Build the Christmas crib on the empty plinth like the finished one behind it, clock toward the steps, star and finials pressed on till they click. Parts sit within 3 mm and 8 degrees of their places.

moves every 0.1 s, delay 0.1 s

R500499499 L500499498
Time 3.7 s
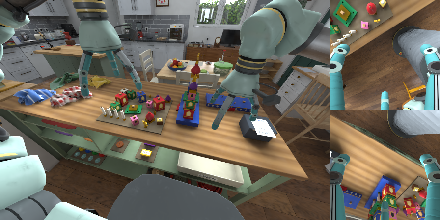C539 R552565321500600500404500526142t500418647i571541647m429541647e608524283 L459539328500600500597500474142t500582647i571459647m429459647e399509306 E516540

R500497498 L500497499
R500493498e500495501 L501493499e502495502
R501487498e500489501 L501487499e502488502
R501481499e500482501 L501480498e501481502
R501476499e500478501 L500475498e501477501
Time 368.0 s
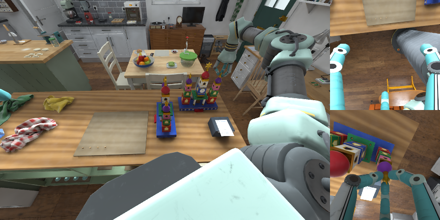C549 R587598409506600505599494488014t500487644i514508645m485509645e590537335 L403536278500600500590500545142t500582647i571459647m429459647e372506221 E474549

Rt500473501i523513501m477513501
Rt500483501m486508501
hold
hold
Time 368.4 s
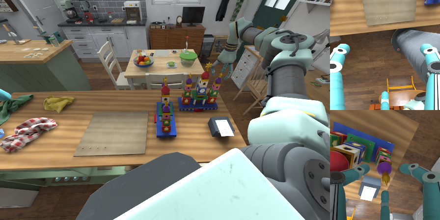C549 R587598409506600505599494488074t500455646i538522646m460523646e590537335 L403536278500600500590500545142t500582647i571459647m429459647e372506221 E474549

hold
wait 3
R500492497
R501483497
R507472494
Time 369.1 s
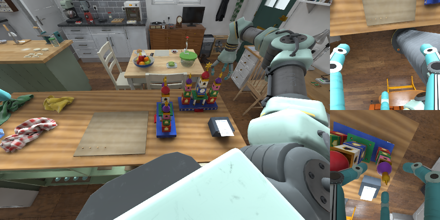C549 R587597409506600505599494488079t500453647i542524646m459524647e590537335 L403536278500600500590500545142t500582647i571459647m429459647e372506221 E474549

R516465489
R528468483
R539478478
R546489475
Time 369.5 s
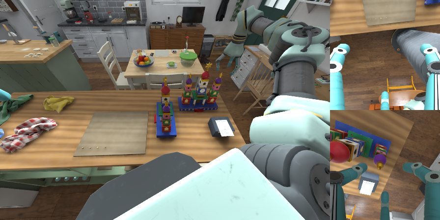C549 R593587406506600505599494488079t500453647i542524646m459524647e594532332 L403536278500600500590500545142t500582647i571459647m429459647e372506221 E474549

R550497474e528508481
R550501474e527514481
R549502475
R546502476
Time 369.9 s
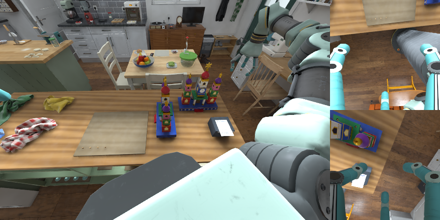C549 R609585399506600505599495488079t500453647i542524646m459524647e605534324 L403536278500600500590500545142t500582647i571459647m429459647e371506221 E474549

R542502477
R535505480
R528508483
R520508488
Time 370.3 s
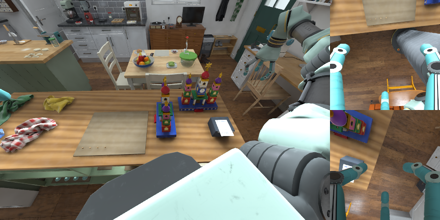C549 R626586391506600505599495488079t500453647i542524646m459524647e612538318 L403536278500600500590500545142t500582647i571459647m429459647e371506221 E474549

hold
hold
hold
hold
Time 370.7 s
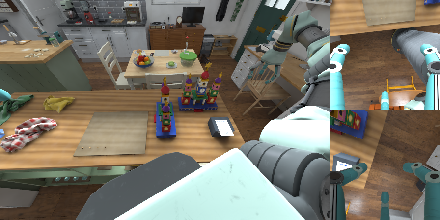C549 R632589388506600505599495488079t500453647i542524646m459524647e614540316 L402536278500600500590500545142t500582647i571459647m429459647e371506221 E474549

hold
hold
hold
hold
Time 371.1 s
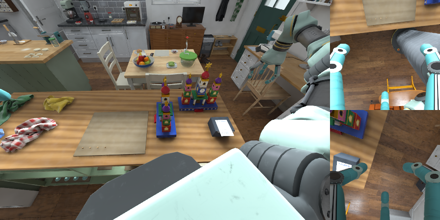C549 R632589388506600505599494488079t500453647i542524646m459524647e614540316 L403536278500600500590500545142t500582647i571459647m429459647e371506221 E474549

hold
hold
hold
hold
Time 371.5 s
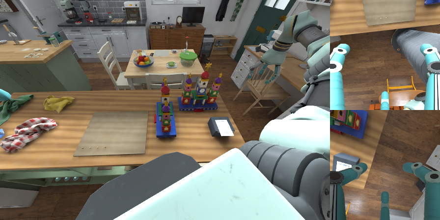C549 R632589388506600505599494488079t500453647i542524646m459524647e614540316 L403536278500600500590500545142t500582647i571459647m429459647e371506221 E474549

hold
hold
hold
hold
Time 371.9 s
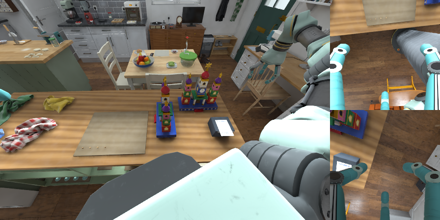C549 R632589388506600505599494488079t500453647i542524646m459524647e614540316 L403536278500600500590500545142t500582647i571459647m429459647e371506221 E474549

done
